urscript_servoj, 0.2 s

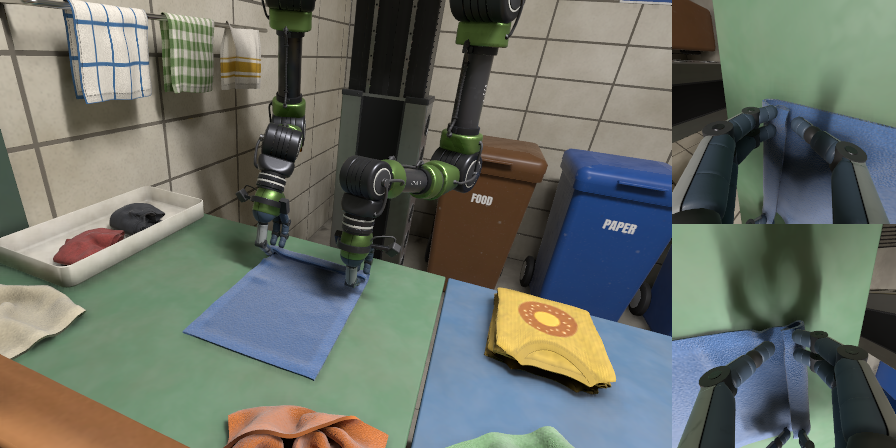R joints -25 -21 124 -13 -76 -155, 329 -119 842, -19 0 -98, -98 1 19, 19, tips 0 -19 146, 12 17 146, -12 17 147. L joints -24 -10 112 -5 -91 -157, 329 93 829, -47 0 -88, 88 0 -47, 15, tips 0 17 145, 12 -16 147, -12 -15 147. Torso joints 656. Base. Camera 1011 264 1273, -86 -29 -43, -36 93 8
servoj([-0.4379, -0.3650, 2.1620, -0.2210, -1.3346, -2.6972]) # right
rq_move(217) # right
set_thumb([0.000, -0.019, 0.146]) # right
set_index([0.012, 0.017, 0.146]) # right
set_middle([-0.012, 0.017, 0.147]) # right
servoj([-0.4145, -0.1680, 1.9578, -0.0833, -1.5933, -2.7375]) # left
rq_move(224) # left
set_thumb([0.000, 0.017, 0.145]) # left
set_index([0.012, -0.016, 0.147]) # left
set_middle([-0.012, -0.015, 0.147]) # left
set_torso([0.656])
set_base([0.000, 0.000, 0.0000])

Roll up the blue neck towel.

servoj([-0.5160, -0.4679, 2.2337, -0.3262, -1.2050, -2.5900]) # right
rq_move(216) # right
set_middle([-0.012, 0.017, 0.146]) # right
set_thumb([0.000, 0.016, 0.145]) # left
set_index([0.012, -0.015, 0.147]) # left
set_middle([-0.012, -0.016, 0.147]) # left
